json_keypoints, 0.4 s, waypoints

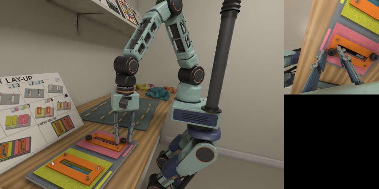R 257 379 53, 0 1 -100, 80 60 0, 36. Base. Camera 47 845 359, 29 -93 -24, -95 -31 6
{"arm": {"points": [256.6, 378.7, 173.3, 234.5, 362.7, 53.1, 279.2, 396.0, 53.4]}, "base": [0.0, 0.0, 0.000]}

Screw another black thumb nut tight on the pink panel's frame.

{"arm": {"points": [256.9, 378.7, 173.5, 255.4, 351.4, 53.4, 258.0, 407.1, 53.6]}}
